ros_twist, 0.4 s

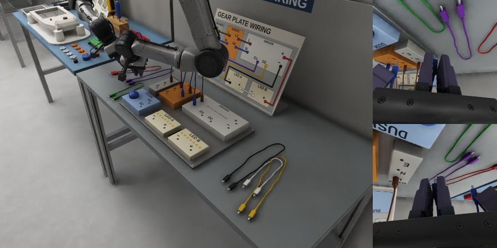R -4 -36 130, 35 29 -89, -64 77 0, 11. L -4 89 128, 35 -29 -89, 64 76 0, 11. Base. Camera -530 -1035 714, 48 62 -62, 78 -62 -1

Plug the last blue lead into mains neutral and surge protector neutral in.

right_twist: {linear: {x: 0.061, y: -0.141, z: -0.016}, angular: {x: 0.00, y: 0.00, z: 0.00}}
right_gripper: {position: 0.000}
left_twist: {linear: {x: 0.058, y: -0.163, z: -0.019}, angular: {x: -0.01, y: -0.02, z: 0.00}}
left_gripper: {position: 0.000}
cmd_vel: {linear: {x: 0.000, y: 0.000}, angular: {z: 0.000}}
